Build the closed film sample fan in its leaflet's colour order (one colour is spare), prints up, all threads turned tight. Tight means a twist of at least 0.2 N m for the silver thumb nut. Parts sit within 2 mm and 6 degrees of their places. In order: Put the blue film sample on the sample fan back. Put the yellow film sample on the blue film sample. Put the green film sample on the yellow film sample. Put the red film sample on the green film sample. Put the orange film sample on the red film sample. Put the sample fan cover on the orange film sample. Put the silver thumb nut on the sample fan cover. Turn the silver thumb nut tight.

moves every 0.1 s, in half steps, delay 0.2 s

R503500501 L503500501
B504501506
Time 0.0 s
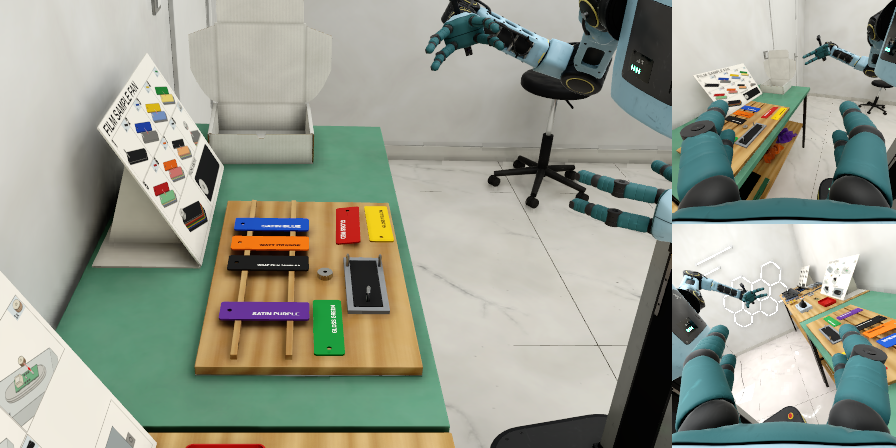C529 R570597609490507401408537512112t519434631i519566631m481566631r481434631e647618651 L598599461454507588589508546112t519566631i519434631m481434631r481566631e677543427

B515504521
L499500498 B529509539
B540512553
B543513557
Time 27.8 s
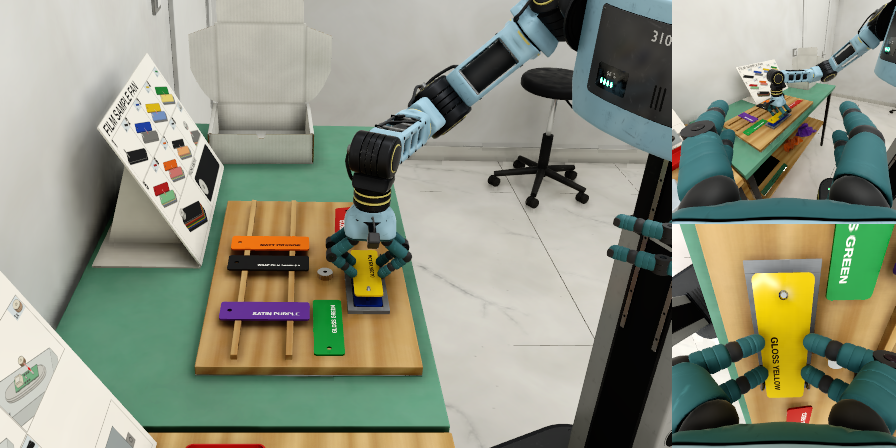C529 R522669512499600499400499497032t519476609i519525610m481525610r481476609e557618581 L599599436437507577577507563112t519566631i519434631m481434631r481566631e684543419

Rt500513493i500480486m500480486r500520488
hold
hold
R502502504
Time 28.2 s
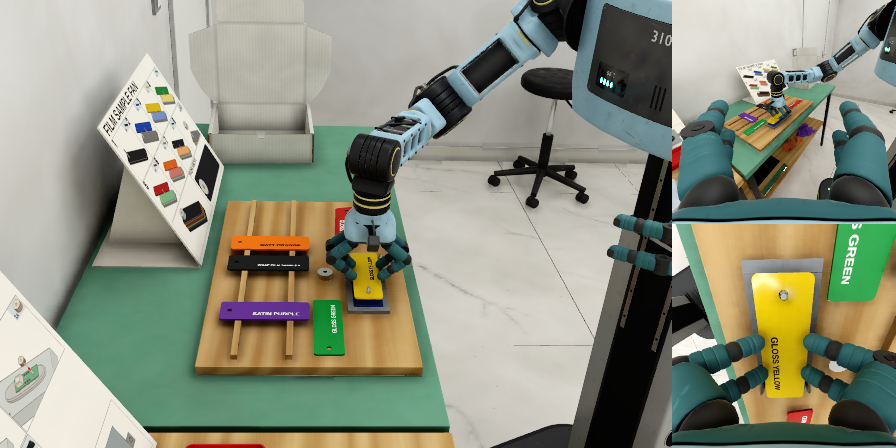C529 R522669512499600499400499497032t519476609i519525610m481525610r481476609e557618581 L599599436437507577577507563112t519566631i519434631m481434631r481566631e684543419

R502506504t500510494i500484490m500484490r500516491
R502510504t500504498i500494497m500494497r500506497
R501512502t500499500i500501500m500501500r500499500
R501512502t500498501i500502501m500502501r500498501
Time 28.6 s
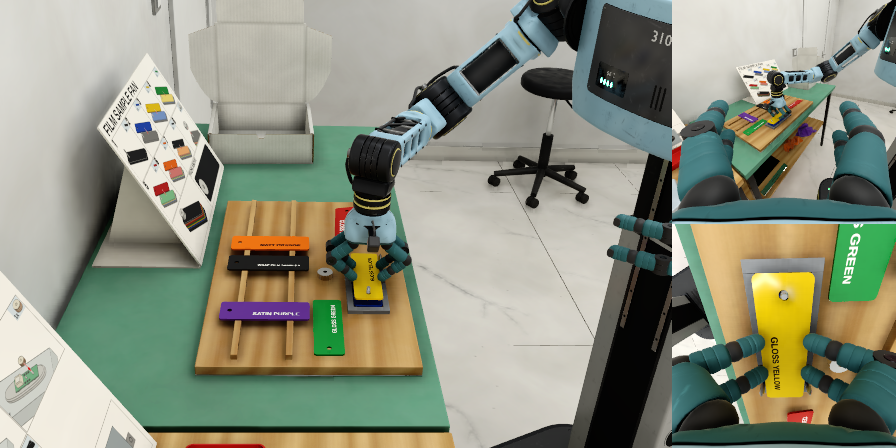C529 R523670512499600499400499498032t519476609i519525610m481525610r481476609e557618581 L599599436437507577577507563112t519566631i519434631m481434631r481566631e684543419

R501510502t500497503i500503503m500503503r500496503
Rt500494505i500505505m500505505r500493505
R501500502r500495504
Ri500503503m500504503r500496503
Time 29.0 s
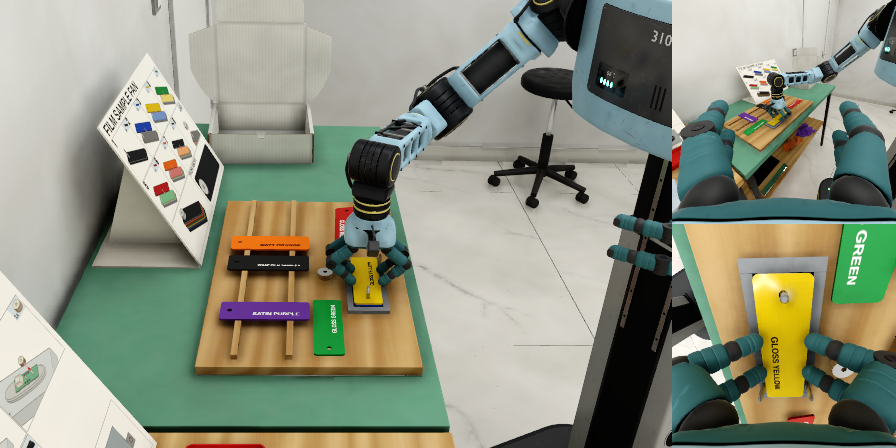C529 R523672512499600499400499497037t519474611i519527611m481527611r481474611e558618581 L599599436437507577577507563112t519566631i519434631m481434631r481566631e684543419

Ri500502502
Ri500501500
Rm500500499
Rm500499500
hold
R502496504r500501500
R500486504
R500472500497500499500t500501499i500499499m500499499r500501499
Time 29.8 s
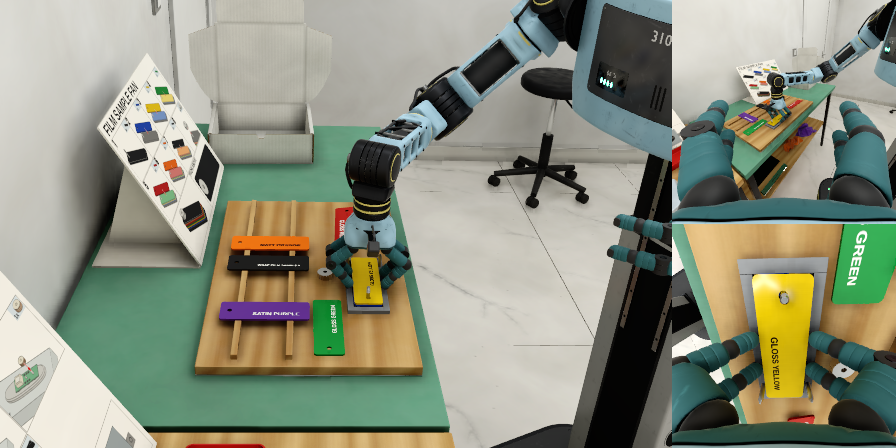C529 R523672512499600499400499497044t519470614i519530614m481530615r481469615e558618581 L599599436437507577577507563112t519566631i519434631m481434631r481566631e684543419

R494454489488500499500t500504499i500494498m500494498r500506498
R487442471478500501500t500503497i500497497m500498497r500502497
R472442443461500498500t500505498i500492497m500493497r500508497
R458452413444498498500t500499500i500501500m500501500r500499500
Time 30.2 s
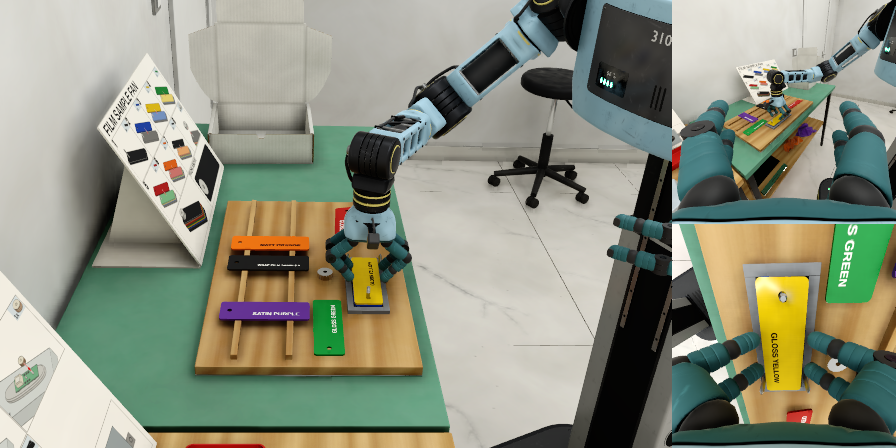C529 R522666510499600495400499498038t519472613i519527613m481527613r481473613e557618581 L599599436437507577577507563112t519566631i519434631m481434631r481566631e684543419

R447468392432496495500t500499500i500501500m500501500r500499500
R442484383426496497500i500503500
R443502385424498497500
R447518397429500499500i500501500
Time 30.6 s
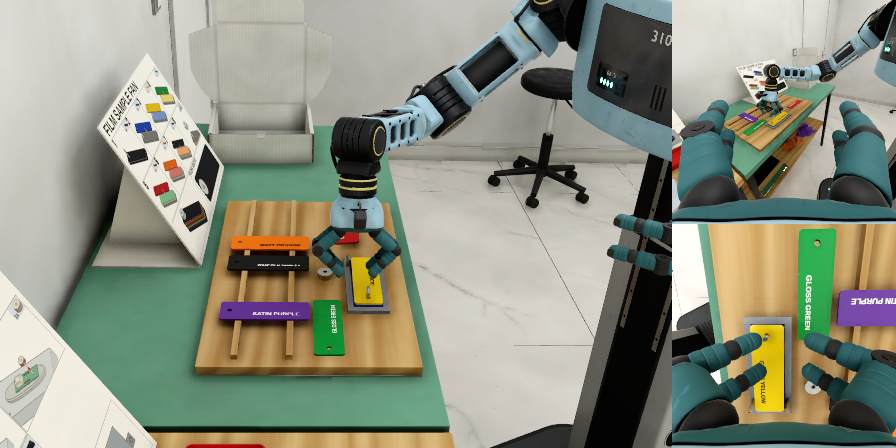C529 R515660494502594465400501496038t519473612i519527612m481527612r481473612e557617577 L599599436437507577577507563112t519566631i519434631m481434631r481566631e684543419

R460526424444500501500
R474528451460502501500
R487522475
hold
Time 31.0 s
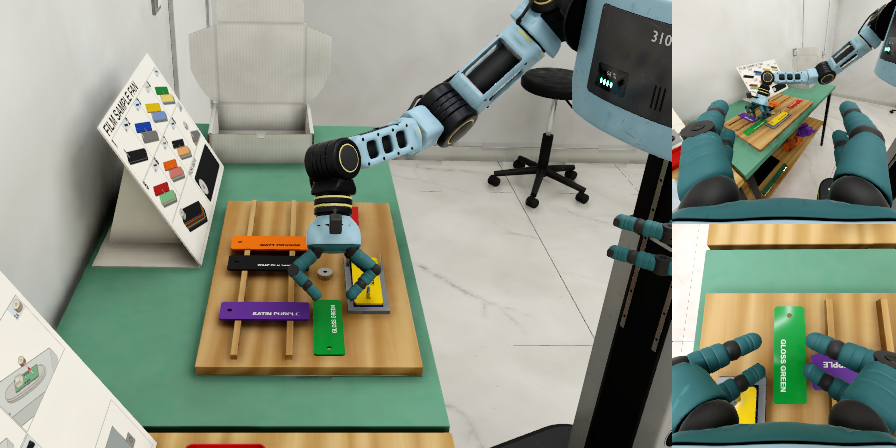C529 R508663479504578437400501495039t519472612i519527612m481527612r481473612e559618570 L599599436437507577577507563112t519566631i519434631m481434631r481566631e684542419

hold
hold
hold
R502504495
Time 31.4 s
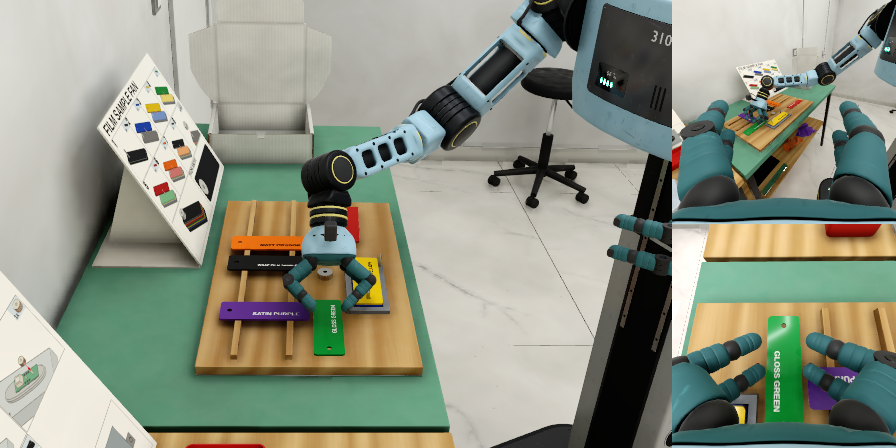C529 R507664478503574433400500496039t519472612i519527612m481527612r481473612e560618569 L599599436437507577577507563112t519566631i519434631m481434631r481566631e684542419

R502512487
R503522480
R503530476
R502528478
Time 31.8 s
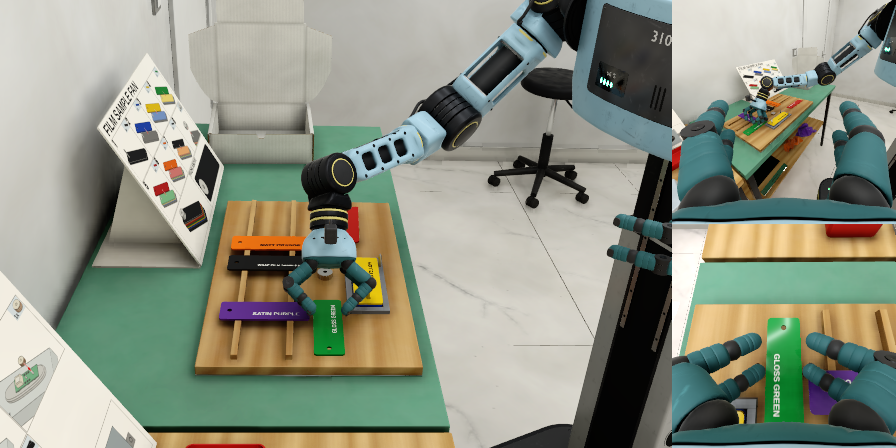C529 R507665477503574433400500496039t519472612i519527612m481527612r481473612e560618568 L599599436437507577577507563112t519566631i519434631m481434631r481566631e684543419

R500524484t500503497i500497497m500497497r500503497
R502516490t500507497i500497498m500493497r500507497
R502510495t500503498i500497498m500496498r500504498
Rt500504499i500496499m500498499
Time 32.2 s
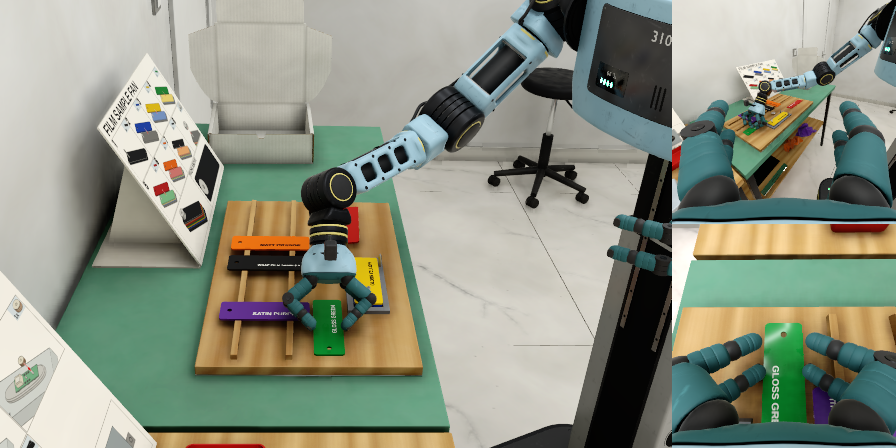C529 R507670473503574433400500496036t519474610i519526611m481526611r481474611e560617563 L599599436437507577577507563112t519566631i519434631m481434631r481566631e684542419

Rt500503500m500502500r500499500
Rt500501500i500500499m500501500
Rt500502498i500496498m500495498r500504498
Rt500508495i500489493m500488493r500512493
